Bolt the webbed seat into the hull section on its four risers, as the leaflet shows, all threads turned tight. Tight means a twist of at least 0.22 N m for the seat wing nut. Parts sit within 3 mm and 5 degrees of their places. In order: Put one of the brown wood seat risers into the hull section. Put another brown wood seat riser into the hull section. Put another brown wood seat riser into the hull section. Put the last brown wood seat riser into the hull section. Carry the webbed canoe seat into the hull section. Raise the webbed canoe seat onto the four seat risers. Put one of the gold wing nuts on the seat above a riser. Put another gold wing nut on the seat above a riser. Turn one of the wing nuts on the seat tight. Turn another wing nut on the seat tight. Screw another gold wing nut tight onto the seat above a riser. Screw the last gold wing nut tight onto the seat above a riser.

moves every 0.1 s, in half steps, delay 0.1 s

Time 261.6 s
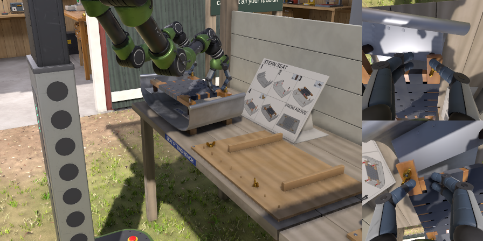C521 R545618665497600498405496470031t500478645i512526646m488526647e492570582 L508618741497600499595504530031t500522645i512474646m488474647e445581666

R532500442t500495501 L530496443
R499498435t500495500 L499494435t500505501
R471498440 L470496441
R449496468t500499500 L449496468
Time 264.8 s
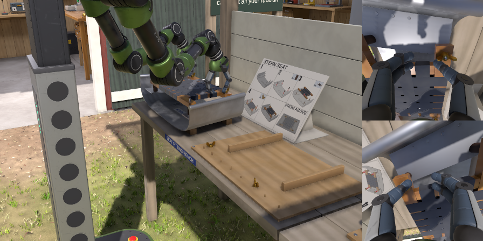C521 R541618657497600498405496470039t500470646i512526646m488526647e489577575 L505618734497600499595503530039t500530646i512474646m488474647e442585660

R530498550t500504500 L531498549
R549498525 L550498523t500499500
R559500496 L559498496t500502500
R549500469t500496501 L547498470
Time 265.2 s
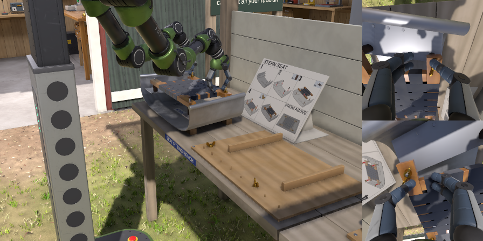C521 R545618665497600498405496470031t500477645i512526646m488526647e492570582 L508618741497600499595504530031t500523645i512474646m488474647e445581666

R529500453t500495501 L529498453t500505501
R507498451t500495501 L507496451t500505501
R492498458t500496501 L492496458t500504501
L487496473
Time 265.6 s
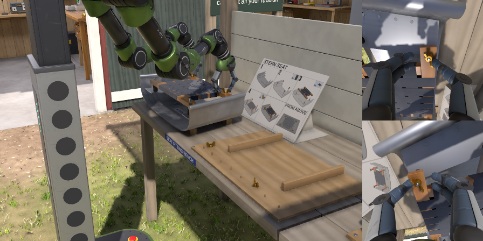C521 R550618659496600499405496470037t500471646i512526646m488526647e494572579 L513618736496600499595504530037t500529646i512474646m488474647e447581664

R491498487 L490498485
Rt500502499
Rt500503499 Lt500497499
Rt500504499 Lt500496499
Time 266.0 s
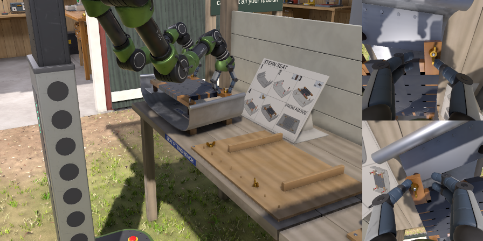C521 R549618657497600498405496470040t500469646i512526646m488526647e493574577 L512618734497600499595503530039t500531646i512474646m488474647e446583662

Rt500504499 Lt500496499
R495496492t500505499 L496498493t500496499
R490498485t500505499 L491498487t500495499
R485498484t500505499 L486498483
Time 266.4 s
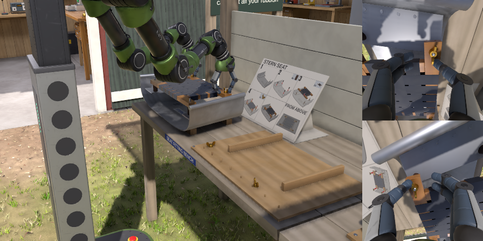C521 R549618657496600498405496470038t500471646i512526646m488526647e493574577 L512618734497600499595504530038t500529646i512474646m488474647e446583662

R479498485t500505499 L480496484t500495499
R475498490t500505499 L475496487
R472498494t500506499 L472496494t500495499
R472498501 L472498501t500494499
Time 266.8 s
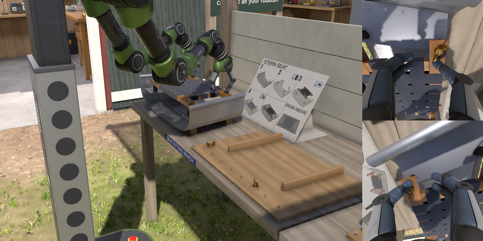C521 R546618655497600498405496470038t500471646i512526646m488526647e491577575 L509618731497600499595503530038t500529645i512474646m488474647e444584660

R472498508 L472498508
R474498514t500506499 L475498513t500493499
R477498520t500507499 L476498518
R479498523 L479498523
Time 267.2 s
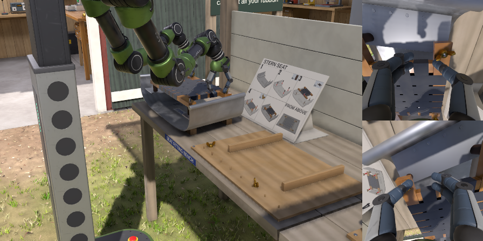C521 R543618655497600498405496470037t500471646i512526646m488526647e489577575 L507618732497600499596503529038t500529646i512474646m488474647e442585660

R483498525 L483498525t500492499
R486498526 L486498526t500491499
R488498526t500508498 L490500525
R490498525 L489500524
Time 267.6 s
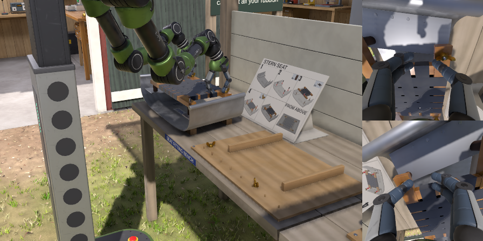C521 R542618657497600498404496471036t500473646i512526646m488526647e489576577 L506618734497600499596504528037t500528646i512474646m488474647e442584661

Lt500492498
hold
hold
Rt500504499
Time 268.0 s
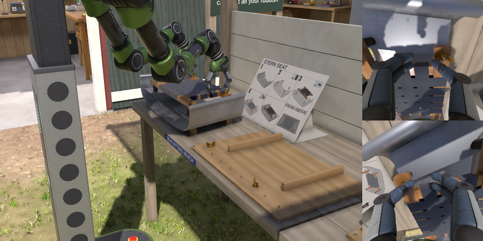C521 R543618657497600498404496472034t500475645i512526646m488526647e489575578 L506618734497600499596504527035t500526646i512474646m488474647e443584662

Rt500503500
Lt500494498
hold
Rt500502500
hold
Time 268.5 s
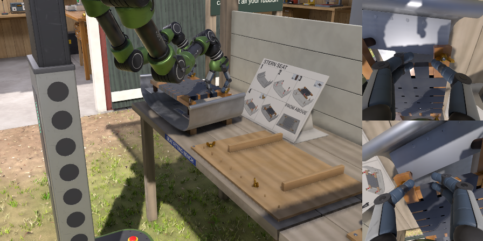C521 R542618658497600498404496472034t500475645i512526646m488526647e489575578 L506618734497600498596504527036t500527646i512474646m488474647e443584662

R486496519t500503500i500497500m500497500 L489498519t500492499i500503500m500505500
R489496509t500505499m500496499 L491498508t500494500i500504501
R491496496t500511497i500493499m500492498 L493498497
R495496489t500517494i500490497m500489497 L497498488t500495498i500502499m500503499
R498492482t500501500i500501501m500501501 L502496480t500487496i500507498m500508498
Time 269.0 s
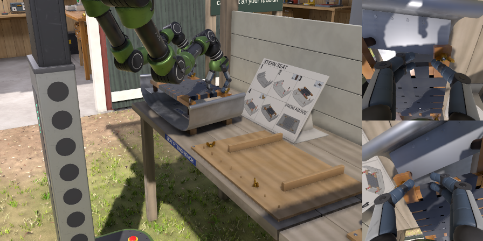C521 R542618657497600498404496472031t500474646i512522646m488522646e489575577 L506618734497600499596504528032t500527646i512477647m488478647e442584662

R499480484 L502492470500500500500t500480493i500512496m500512496
R503470482i500505502 L507488460500506500500t500484494m500512496
R507464467500502500500 L512486440500514500500t500506503i500496502m500494502
R511464446500504500500 L515484427500520500500
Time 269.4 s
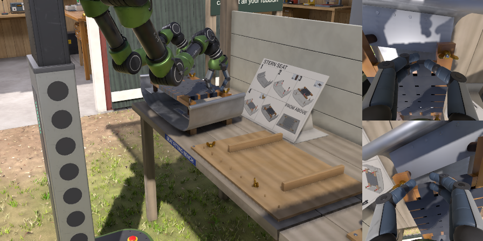C521 R541616656497600498405496470028t500477645i512522647m488522647e489577575 L505618731497600499596504528004t500510640i512487644m488489643e441586659

R512472419500508500500 L516480407500526500500m500491503
R513480397500512500500 L516478390500530500500
R512490378500516500500 L517476375500536500500i500499500
R513494368500518500500 L519476367500538500500
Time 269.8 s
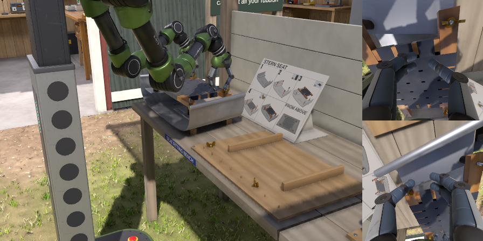C521 R544611644497600499404496474030t500476646i512523647m488523647e489582568 L509615717496600500599504515023t500521646i512480647m488480647e441589652

R514498363500520500500 L521480361500540500500
R516498362500520500500 L521484361500540500500
R516500362498520501500 L521488358498540501500
R515500360498520501500 L519492359498540501500
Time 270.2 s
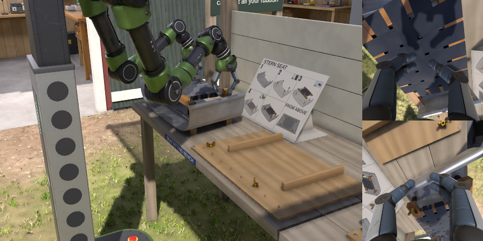C521 R547611622497600500401497484030t500476646i512523647m488523647e486589555 L512612694497600501600503492024t500521646i512480647m488480647e438592643

R516500362498518501500 L521496358497540499500
R516502362500518500500 L521498361497540499500
R514508363499518498500 L522498360497540499500
R514516363499520498500 L521498361498540501500
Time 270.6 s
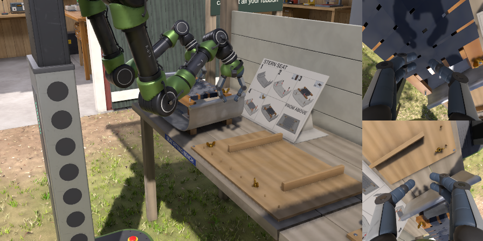C521 R550611599496600500400496495030t500476646i512523647m488523647e481593542 L516611671497600502595504470024t500521646i512480647m488480647e436594635

R514526365497520499500 L519498359500540500500
R515534367498520501500 L519498359499540498500
R514542370498520501500 L519500359497538499500
R514548373500518500500 L521500361497538499500
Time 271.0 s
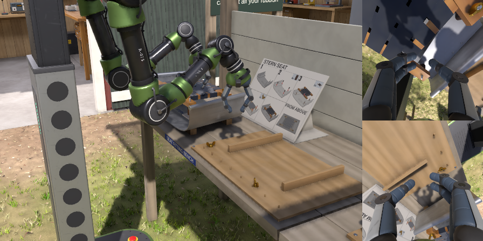C521 R553615577496600500400496507030t500476646i512523647m488523647e475596531 L520611648497600503586504449024t500521646i512480647m488480647e435595629

R512552374499518498500 L521500361498540501500
R513554375499518498500 L521498361500540500500
R511556377499520498500 L521500361500540500500
R513556375499520498500 L521506361497540499500
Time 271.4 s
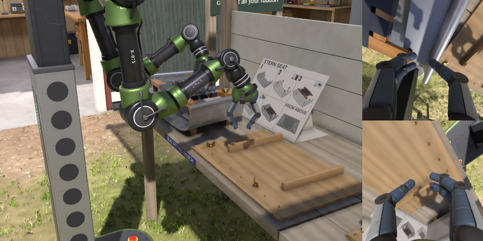C521 R555623556496600501402496517030t500476646i512523647m488523647e467597524 L524611625497600503572504431024t500521646i512480647m488480647e437595625

R511556377500520500500 L522512363497540499500
R511556377499520498500 L519524367497540499500
R512554381499518498500 L516550380497540499500
R511552386499518498500 L513578402497540499500
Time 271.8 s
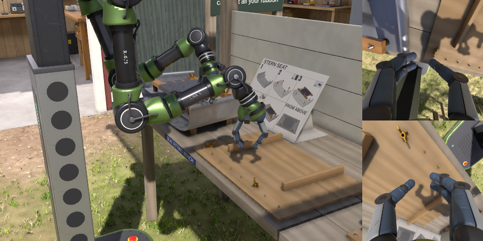C521 R558633535496600502404496528030t500476646i512523647m488523647e461597522 L528613602498600503554504416024t500521646i512480647m488480647e442593620

R510544401499516498500 L507602434497536499500
R509536414497514499500 L503612465499532498500
R506528435497510499500 L499608487
R505520452 L498596497
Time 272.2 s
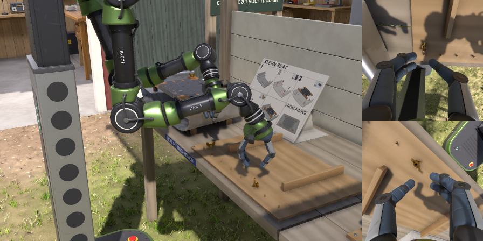C521 R560641518497600502407496537030t500476646i512523647m488523647e460597523 L531628589498600503535504406024t500521646i512480647m488480647e443593617

R501512471500504500500 L496574500
L496556500
L497532502
L498514501
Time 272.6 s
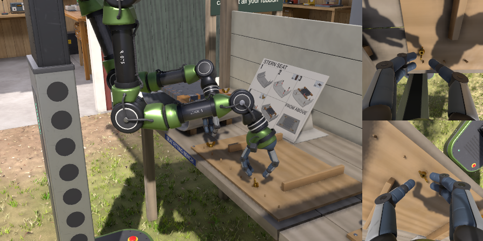C521 R561644511496600502408496540030t500476646i512523647m488523647e461597523 L530642588499600503531504405024t500521646i512480647m488480647e441594618

hold
hold
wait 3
R498498504 L497500502
L496500505
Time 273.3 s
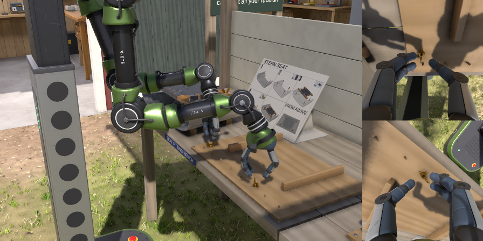C521 R561644511497600502409496540030t500476646i512523647m488523647e461597523 L530644588499600503531503405024t500521646i512480647m488480647e441594618

hold
L497498502
hold
hold
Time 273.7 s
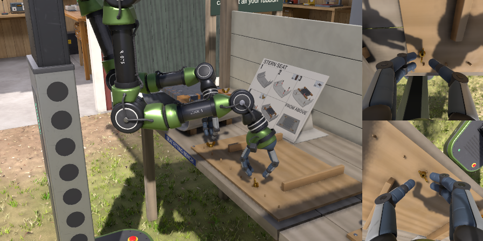C521 R561644512497600502409496540030t500476646i512523647m488523647e461597523 L530644588499600503531503405024t500521646i512480647m488480647e440594618

R497512502499506498500 L496512500500502500500
R498526504499510498500 L496528500
R496540505499510498500 L496542500
R498546504 L497546502500502500500
R497542502 L497540502
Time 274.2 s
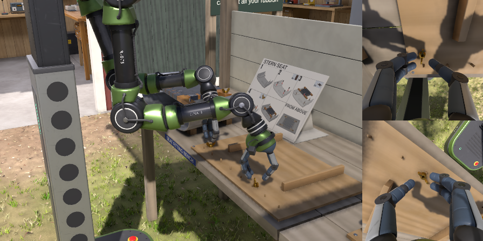C521 R561647512497600502410497544030t500476646i512523647m488523647e461597523 L530647588499600503530503405024t500521646i512480647m488480647e440594618

R498532501 L497532502
R497518499 L497518499
R497508499 L497510499
hold
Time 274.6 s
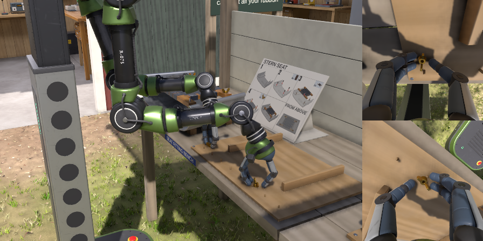C521 R561653512498600501411497545029t500476645i512523647m488523647e460597523 L530653589499600503529504404024t500521646i512480647m488480647e440594618

Lt500501500
L498502501
Lt500502500
Rt500504501i500494500m500495500 Lt500496501i500505500m500505500
hold
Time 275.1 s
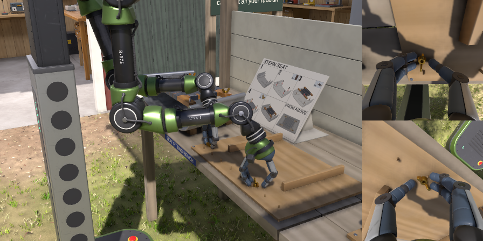C521 R561653512498600501411498545029t500476645i512522647m488523647e460597523 L530653589499600503529503404024t500521645i512480647m488480647e440594618

Rt500505500i500494500m500495500 Lt500496500i500505500m500505500
Rt500506500i500499500m500495500 Lt500494500i500505500m500505500
Rt500506499m500495500 Lt500494500i500505500m500505500
Rt500506500i500500499m500495500 Lt500495500i500505500m500505500
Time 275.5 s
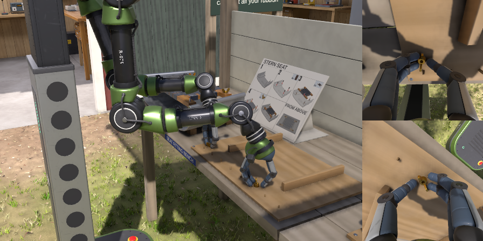C521 R561653512498600501411498545020t500480646i512520647m488516647e460597523 L530653588499600503529503404012t500516646i512486647m488486647e440594618

Rt500505500m500494500 Lt500494500i500505500m500505500
Rt500505500m500494500 Lt500499500i500506500m500505500
Rt500505500m500494500 Lt500496498i500503498m500502498
Rt500506500m500494500 Lt500491496i500506497m500506497
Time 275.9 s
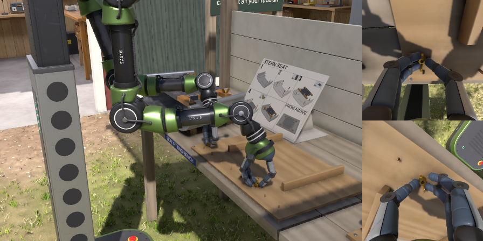C521 R561653512498600501411498545013t500485646i512520647m488510647e460597523 L530653588499600503529503404006t500513646i512490648m488490647e440594618

Rt500503498i500497499m500497498 Lt500486494i500508496m500508496
Rt500508496i500493498m500494496 Lt500487494i500509496m500509496
Rt500512494i500489497m500491495 Li500510496
Rm500490495
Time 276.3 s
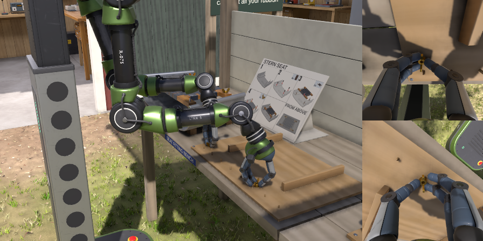C521 R561653512498600501411498545008t500488644i512518646m488509646e460597523 L530653589499600503529503404004t500511645i512490647m488490646e440594618

Rt500508497m500492497
hold
hold
R497488499 L498486501
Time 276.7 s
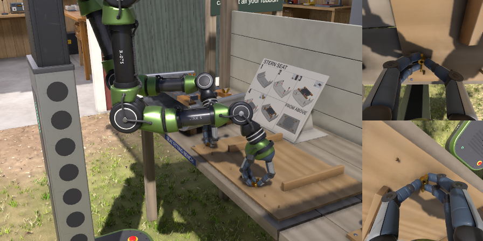C521 R561653512498600501411497545005t500490643i512517646m488507646e460597523 L530654589499600503529503404004t500511645i512490647m488490646e440594618

R497472502 L498470501
R493454514500498500500 L498446501
R486438530500496500500t500504499i500497499m500494498 L497426499
R475426554500490500500 L497404502500498500500
